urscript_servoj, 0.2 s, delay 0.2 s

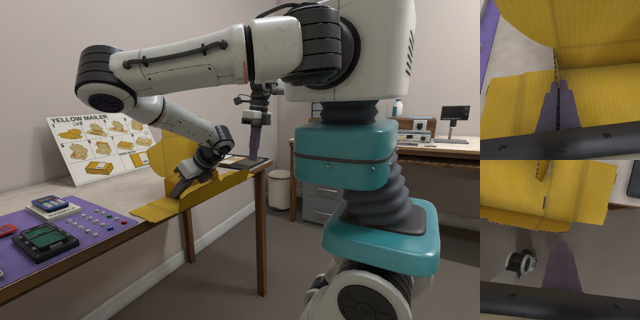R joints 83 42 -86 123 -99 86 -101, 382 -116 98, 9 11 -99, 3 -99 -11, 0. L joints 85 34 -121 121 -160 77 -67, 503 146 23, 72 4 -69, 6 -100 0, 2. Torso joints 346. Base. Camera -99 615 300, 58 -78 -23, -81 -59 -4
servoj([1.4431, 0.7415, -1.4935, 2.1517, -1.7274, 1.4924, -1.7641]) # right
rq_move(255) # right
servoj([1.4866, 0.6009, -2.1043, 2.1139, -2.7864, 1.3414, -1.1687]) # left
rq_move(251) # left
set_torso([0.346])
set_base([0.000, 0.000, 0.0000])

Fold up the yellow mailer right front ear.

servoj([1.4392, 0.7601, -1.4910, 2.1632, -1.7033, 1.5002, -1.7730]) # right
servoj([1.4753, 0.5968, -2.1121, 2.0908, -2.7701, 1.2986, -1.1829]) # left
rq_move(254) # left
set_torso([0.345])
